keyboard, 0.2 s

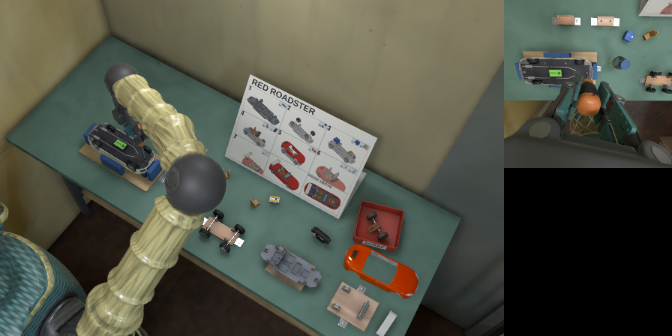R -311 1355 902, 1 100 -1, 67 -2 -75, 28. Camera 2355, 1 87 50, 100 -1 0

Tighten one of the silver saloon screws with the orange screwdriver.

> e1 x9
